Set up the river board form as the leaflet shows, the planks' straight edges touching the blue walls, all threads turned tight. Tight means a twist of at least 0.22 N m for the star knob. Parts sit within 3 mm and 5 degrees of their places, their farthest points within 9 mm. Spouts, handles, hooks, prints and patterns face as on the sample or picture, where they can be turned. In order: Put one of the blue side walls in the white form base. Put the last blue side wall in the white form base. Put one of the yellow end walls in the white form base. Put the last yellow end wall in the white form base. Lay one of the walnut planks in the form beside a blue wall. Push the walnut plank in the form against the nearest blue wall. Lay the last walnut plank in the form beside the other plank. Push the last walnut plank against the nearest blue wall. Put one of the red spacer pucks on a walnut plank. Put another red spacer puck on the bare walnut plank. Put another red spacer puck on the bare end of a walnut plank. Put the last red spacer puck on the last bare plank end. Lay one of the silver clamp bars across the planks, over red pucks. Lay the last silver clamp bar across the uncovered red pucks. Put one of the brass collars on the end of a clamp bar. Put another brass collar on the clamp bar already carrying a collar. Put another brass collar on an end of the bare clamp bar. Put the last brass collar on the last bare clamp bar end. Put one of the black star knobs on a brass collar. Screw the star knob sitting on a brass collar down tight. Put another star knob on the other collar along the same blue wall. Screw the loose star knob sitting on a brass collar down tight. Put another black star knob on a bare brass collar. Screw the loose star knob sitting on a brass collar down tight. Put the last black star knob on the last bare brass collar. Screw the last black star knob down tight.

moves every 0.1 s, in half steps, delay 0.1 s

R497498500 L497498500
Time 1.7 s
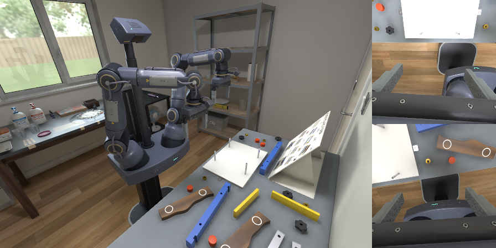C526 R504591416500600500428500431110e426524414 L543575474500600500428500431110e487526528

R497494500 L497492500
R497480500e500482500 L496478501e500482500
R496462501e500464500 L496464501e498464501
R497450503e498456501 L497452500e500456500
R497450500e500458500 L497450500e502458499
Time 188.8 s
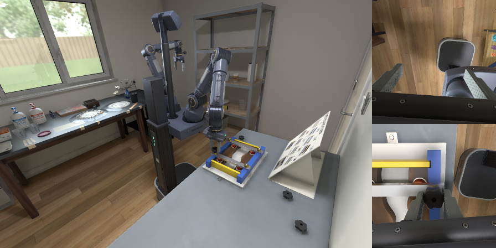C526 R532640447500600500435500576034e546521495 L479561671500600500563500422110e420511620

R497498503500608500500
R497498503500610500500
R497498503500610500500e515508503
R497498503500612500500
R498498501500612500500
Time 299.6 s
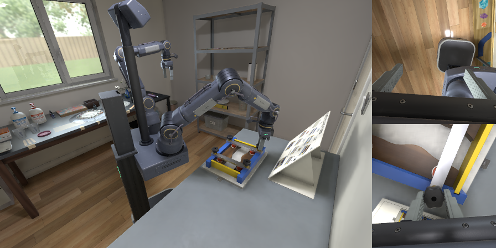C526 R594639448491600502527500596034e539538419 L460561579500600500552500415110e396511536

hold
R497506500500500500514
hold
hold
hold
R499498498500500500500
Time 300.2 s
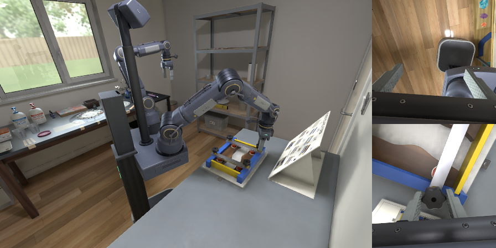C526 R594640448491600502527500596048e540538419 L461561579500600500552500415110e396511536

hold
hold
R497496500499500496500
R497496500497500490500
R499494498497500487500
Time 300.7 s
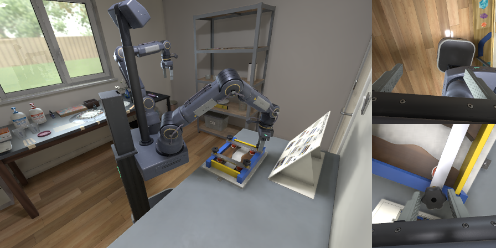C526 R594640448493600502527500596048e539537420 L461561579500600500552500415110e396511536

R499494498498500488500
hold
hold
hold
R498498501500500500460
R498498501500500500460
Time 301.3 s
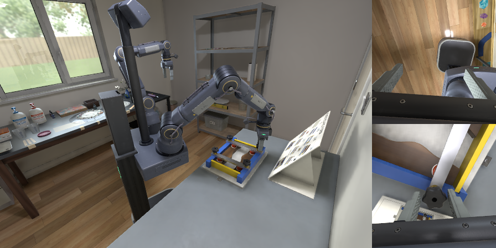C526 R594639448500600500527500596048e537535420 L461561579500600500552500415110e396511536

R497498500500500500460
R499500498500500500460
R499498498500500500490
R499498498500500500490
R499500498500500500490
R499502498
R499504498
hold
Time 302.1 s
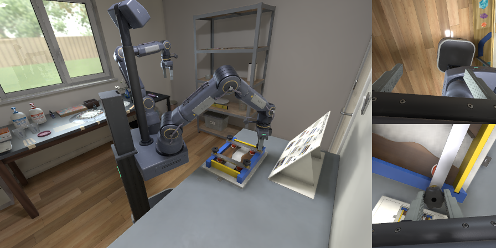C526 R594639448499600500527500596034e537535420 L460561579500600500552500415110e396511536

hold
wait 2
R499504498499536498500
R499504498499574498500
R499504498500596500500
R499504498500608500500
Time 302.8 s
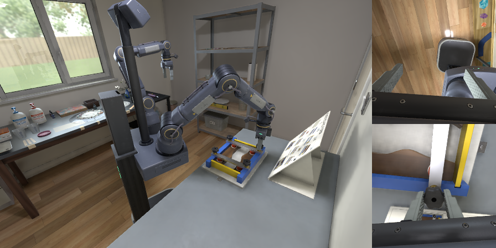C526 R594639448499600500573500568034e537534423 L460561579500600500552500415110e396511536

R499504498499612498500
R499504498499610498500
R499504498500610500500
R499504498500612500500
R499504498500614500500
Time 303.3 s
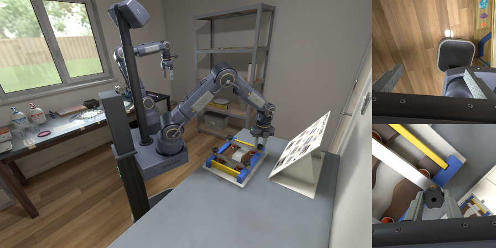C526 R594639448500600500598500482034e536532430 L460561579500600500552500415110e396511536

R499504498500614500500
R499504498500610500500
R499504498500610500500
R497504500498612501500
R497504500500610500500
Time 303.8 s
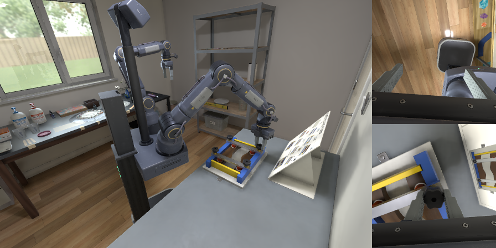C526 R594639448500600500532500405034e535531438 L460561579500600500552500415110e396511536

R497504500500610500500e498502544
R497504500498612501500
R497504500500610500500
R497504500500614500500
R497504500500612500500
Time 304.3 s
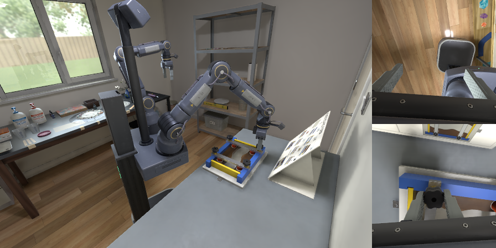C526 R594639448500600500435500424034e534531449 L460561579500600500552500415110e396511536

R497504500500610500500
R497504500500612500500
R497504500500612500500
R497506500500612500500
R497504500500612500500
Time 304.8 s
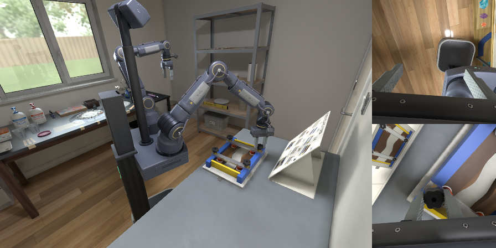C526 R594639448500600500402500518034e533534459 L460561579500600500552500415110e396511536

R497504500500602500500
R499504498500586500514
R499502498502550499500
R499500498500518500500
R497498500500504500500
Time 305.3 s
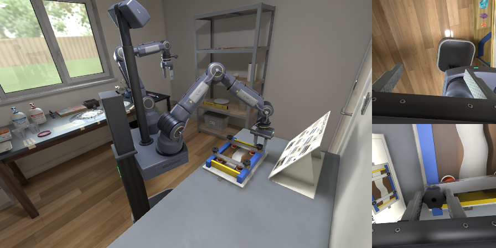C526 R594640448500600500430500571048e532536465 L460561579500600500552500415110e396511536

hold
hold
R499500498
hold
hold
hold
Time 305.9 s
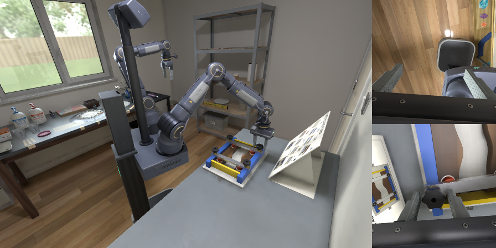C526 R594640448500600500430500571048e532536465 L460561579500600500552500415110e395511536

R499498498500468500500
R499498498500432500500
R499498498500408500500
R499498498500398500500
R499498498500394500500
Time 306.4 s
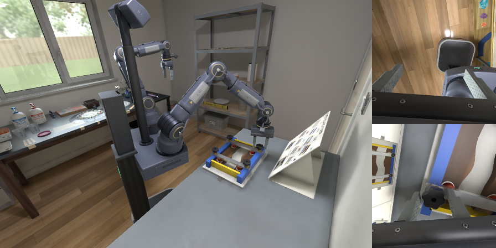C526 R594639448500600500401500516048e533533459 L460561579500600500552500415110e395511536

R499500498500388500500e504490465
R497500500500388500500
R497498500500390500500
R499498498500390500500
R499498498500390500500
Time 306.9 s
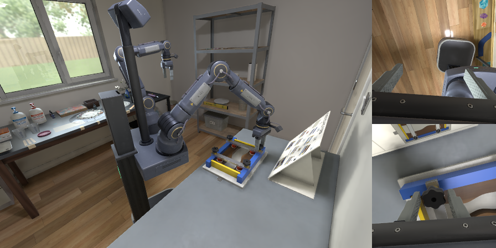C526 R594640448500600500437500422048e534531448 L460561579500600500552500415110e396511536

R499498498500392500500
R497500500500392500500
R497500500500390500500
R499498498500390500500
R499498498500392500500
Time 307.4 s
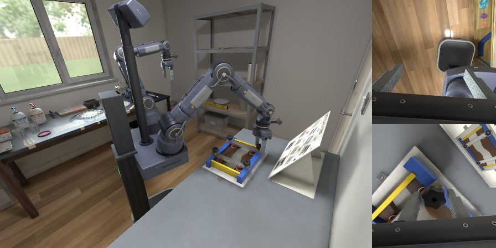C526 R594640448500600500535500407048e535530438 L460561579500600500552500415110e396511536

R499498498500390500500
R497500500500390500500
R497498500500392500500
R499498498500390500500
R499498498500388500500e505506481
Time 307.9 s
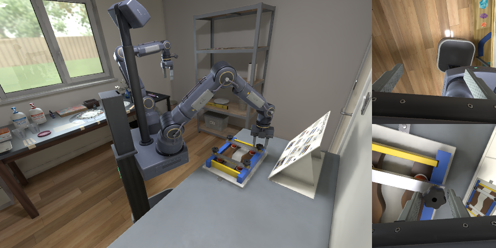C526 R594640448500600500599500483048e536532429 L460561579500600500552500415110e396511536

R499498498500390500500
R498498501500392500500
R497500500500392500500
R499500498500394500500
R499498498500406500500
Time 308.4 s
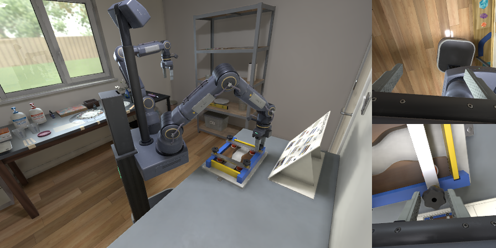C526 R594640448499600500565501576048e537534423 L460561579500600500552500415110e396511536

R498498501502420499460
R498498501502448499460
R499498498500474500460
R497498500500490500460
R497498500500498500490
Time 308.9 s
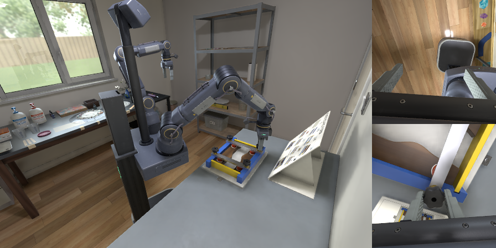C526 R594639448500600500527500596034e537535420 L461561579500600500552500415110e396511536

R497498500500500500490
R497498500500500500490
R497498500500500500490
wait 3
R497500500500536500500
R497500500500574500500
R497500500500594500500
R497500500500604500500
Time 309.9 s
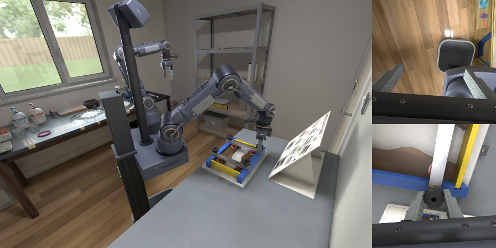C526 R594639448500600500560500580034e537534423 L460561579500600500552500415110e396511536

R497500500500608500500
R497500500500608500500
R497500500500610500500
R497500500500610500500
R497500500500610500500
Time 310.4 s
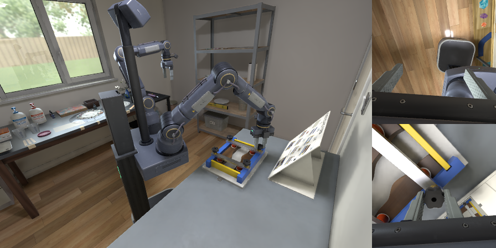C526 R594640448500600500600500491034e536532430 L460561579500600500552500415110e396511536

R497500500500610500500
R497500500500610500500
R499500498500608500500
R499500498500612500500
R499500498500610500500
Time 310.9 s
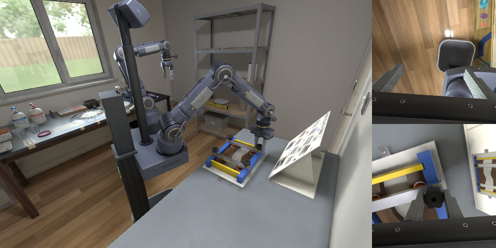C526 R594640448500600500542500409034e535531438 L460561579500600500552500415110e396511536

R499500498500610500500
R499500498500612500500e496502542
R499500498500610500500
R499500498500608500500
R499500498500608500500
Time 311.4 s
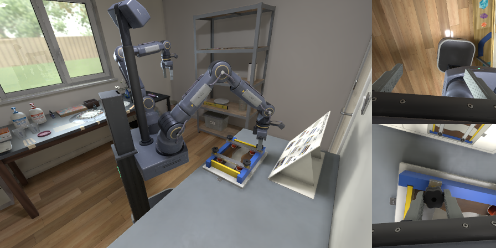C526 R594640448500600500443500418034e534531449 L460561579500600500552500415110e396511536

R499500498500610500500
R499500498500612500500
R499500498500610500500
R499500498500610500500
R499500498500608500500
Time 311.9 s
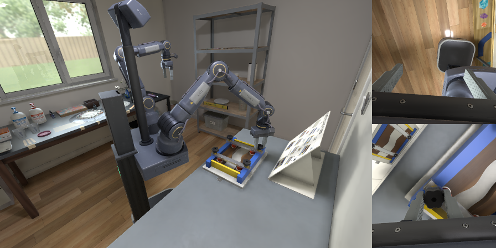C526 R594640448500600500400500508034e533534459 L460561579500600500552500415110e395511536

R499500498500600500500
R499500498500584500514
R499500498500550500500
hold
hold
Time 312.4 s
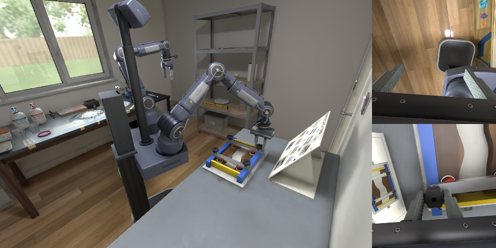C526 R594640448500600500430500571034e533536465 L460561579500600500552500415110e395511536

hold
hold
hold
hold
R497498500
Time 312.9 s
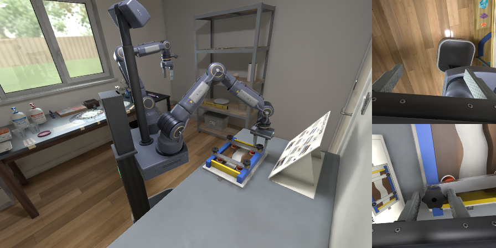C526 R594640448500600500430500571048e533536465 L460561579500600500552500415110e395511536

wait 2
R499498498
hold
R499498498499496498500
R499498498499468498500
R499498498500436500500
R499500498501412502500e504490473
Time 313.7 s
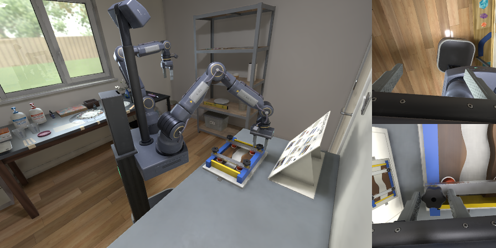C526 R594640448500600500415500552048e533535463 L460561579500600500552500415110e395511536

R499500498500396500500
R497498500500390500500
R499498498500392500500
R499498498500392500500
R499498498500392500500
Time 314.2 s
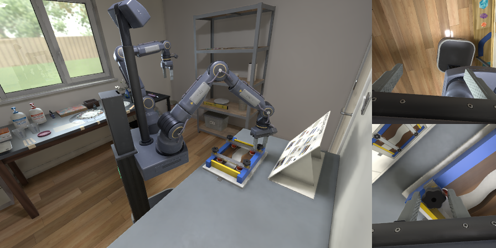C526 R594640448500600500411500455048e533532453 L460561579500600500552500415110e395511536

R497500500500390500500
R497500500500388500500
R499498498500388500500
R499498498501388502500
R499498498500392500500
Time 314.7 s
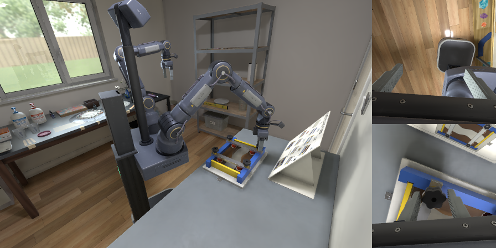C526 R594640448500600500495500400048e535531442 L460561579500600500552500415110e396511536

R497498500500392500500
R497498500500390500500
R499498498500392500500
R499500498500388500500
R499500498500390500500
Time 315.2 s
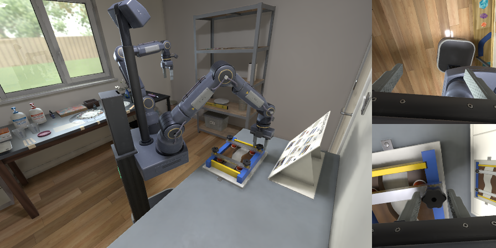C526 R594640448500600500584500445048e536531433 L460561579500600500552500415110e396511536

R497498500500392500500
R497498500500390500500
R499498498500388500500
R499498498500392500500
R497498500500392500500e502508480
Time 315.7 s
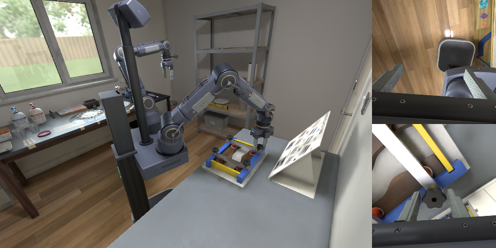C526 R594640448499600500590501544048e537533425 L460561579500600500552500415110e396511536

R498500501500392500500
R500500500500404500500
R499498498502420499460
R497498500502448499460
R497498500500472500460
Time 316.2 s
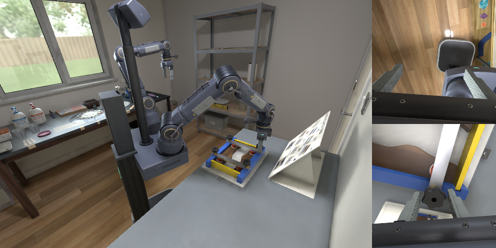C526 R594640448500600500530500595041e537535420 L461561579500600500552500415110e396511536

R497498500500492500460
hold
R499498498500500500500
hold
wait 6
R499498498500536500500
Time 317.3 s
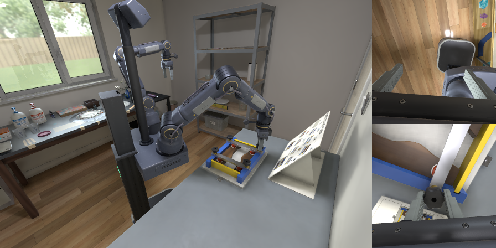C526 R594640448500600500527500596034e537535419 L460561579500600500552500415110e396511536

R499500498500574500500
R499500498500596500500
R499500498500604500500
R499500498500612500500
R499500498500612500500
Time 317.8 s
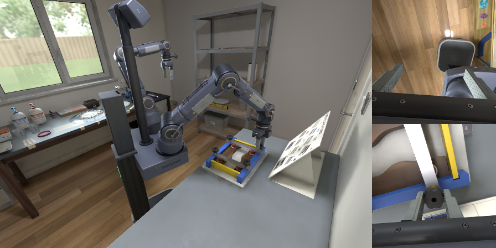C526 R594640448500600500591500541034e536533425 L460561579500600500552500415110e396511536

R499500498500608500500
R499500498500608500500
R499500498500612500500
R499500498500612500500
R499500498500610500500
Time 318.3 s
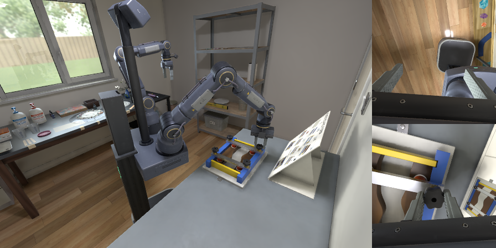C526 R594640448500600500582500442034e536531433 L460561579500600500552500415110e396511536

R499500498500610500500e497496537
R499500498500612500500
R499500498500608500500
R499500498500608500500
R499500498500610500500
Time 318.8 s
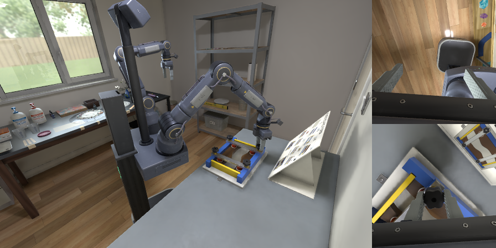C526 R594640448500600500480500402034e535531442 L460561579500600500552500415110e396511536

R499500498500610500500
R499500498500608500500
R499500498500608500500
R499500498500610500500
R499500498500610500500
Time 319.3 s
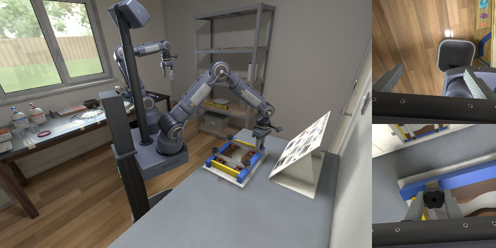C526 R594640448500600500410500457034e534532452 L460561579500600500552500415110e396511536

R499500498500610500500e496512548
R499500498500612500500
R499500498500608500500
R499500498500598500500
R499500498500582500514
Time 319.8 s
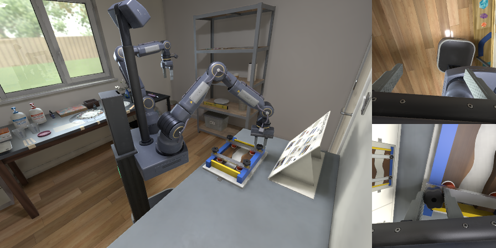C526 R594640448500600500416500555034e533535463 L460561579500600500552500415110e395511536

R499500498500548500500
R499500498500518500500
hold
hold
R499498498
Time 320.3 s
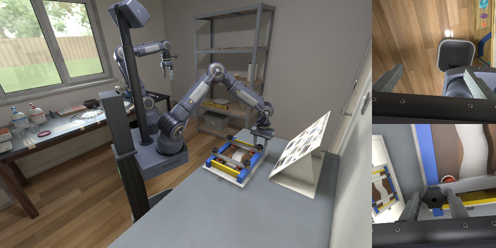C526 R594640448500600500430500571048e533537466 L460561579500600500552500415110e395511536

hold
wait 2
R499500498500468500500
R499500498500432500500
R499498498500410500500
R499498498500396500500
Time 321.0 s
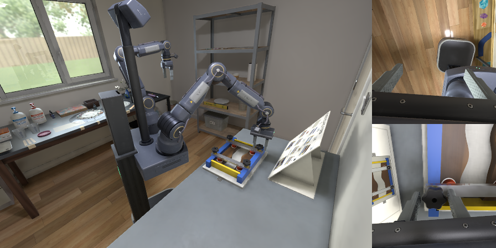C526 R595640448500600500410500544048e533535461 L460561579500600500552500415110e395511536

R499498498500392500500
R499498498500390500500
R497498500500390500500
R497498500502392499500
R499498498502390499500
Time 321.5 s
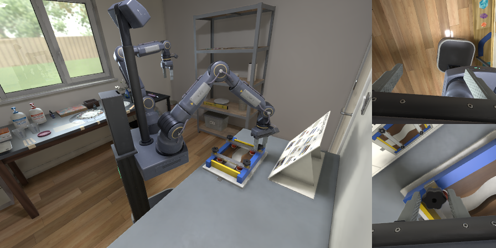C526 R594640448500600500416500445048e534531450 L460561579500600500552500415110e396511536

R499500498500392500500
R497500500500392500500
R497498500500392500500
R499498498500392500500
R499498498500388500500
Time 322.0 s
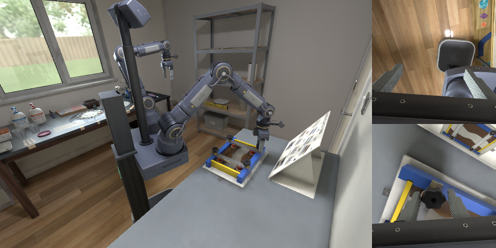C526 R594640448500600500504500400048e535531439 L460561579500600500552500415110e396511536

R499498498500388500500
R497498500500390500500
R498500501500390500500
R498500501500390500500e503506479
R499498498500392500500
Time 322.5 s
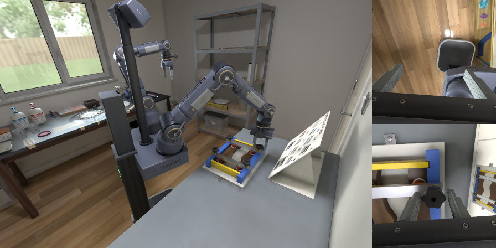C526 R594640448500600500589500454048e536532431 L460561579500600500552500415110e396511536

R499498498500390500500
R499498498500390500500
R499498498500392500500
R499498498502390499500
R497498500502392499500
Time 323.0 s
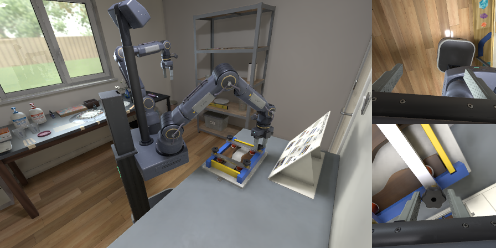C526 R595640448499600500585501553048e537534424 L461561579500600500552500415110e396511536

R497498500500402500500
R497498500500422500460
R497500500500450500460
R497500500500476500460
R500498500500490500500
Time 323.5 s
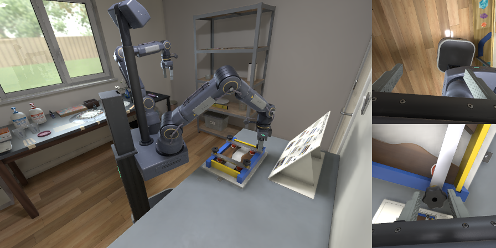C526 R594640448500600500529500596048e537536419 L461561579500600500552500415110e396511536

R499498498
R499498498500500500463
hold
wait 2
R499498498500538500500
R499498498500574500500
